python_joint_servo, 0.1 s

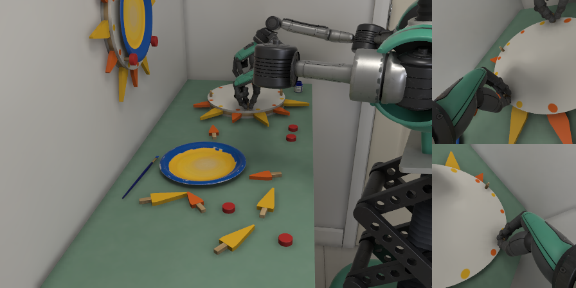R joints 71 45 -46 63 76 -65 -25, 675 -325 48, 0 -1 -100, 85 52 -1, 0, tips 16 40 123, 23 49 125, 6 57 126, -10 41 58, -21 40 52. L joints 100 5 -100 81 54 -72 82, 568 -107 45, -1 0 -100, -100 5 1, 0, tips 15 -37 125, 24 -51 125, 6 -51 125, -10 -41 57, -21 -40 52. Torso joints 191. Base. Camera 18 1131 603, 42 -78 -46, -89 -46 -3
right.servo_j([1.236, 0.779, -0.804, 1.107, 1.322, -1.131, -0.443])
right.gripper.move(0.000)
right.move_thumb(0.016, 0.040, 0.123)
right.move_index(0.023, 0.049, 0.125)
right.move_middle(0.006, 0.057, 0.126)
right.move_ring(-0.010, 0.041, 0.058)
right.move_little(-0.021, 0.040, 0.052)
left.servo_j([1.753, 0.093, -1.742, 1.420, 0.942, -1.261, 1.439])
left.gripper.move(0.000)
left.move_thumb(0.015, -0.037, 0.125)
left.move_index(0.024, -0.051, 0.125)
left.move_middle(0.006, -0.051, 0.125)
left.move_ring(-0.010, -0.041, 0.057)
left.move_little(-0.021, -0.040, 0.052)
torso.move(0.191)
base.move(0.000, 0.000, 0.000)

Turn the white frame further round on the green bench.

right.servo_j([1.197, 0.831, -0.797, 1.191, 1.304, -1.115, -0.357])
right.move_thumb(0.016, 0.049, 0.120)
right.move_index(0.022, 0.046, 0.124)
right.move_middle(0.005, 0.047, 0.121)
right.move_ring(-0.010, 0.042, 0.056)
right.move_little(-0.021, 0.041, 0.052)
left.servo_j([1.747, 0.109, -1.737, 1.378, 0.946, -1.205, 1.357])
left.move_thumb(0.016, -0.052, 0.119)
left.move_index(0.023, -0.047, 0.123)
left.move_middle(0.006, -0.048, 0.123)
left.move_ring(-0.010, -0.042, 0.057)
left.move_little(-0.021, -0.041, 0.051)
base.move(0.000, 0.000, -0.001)
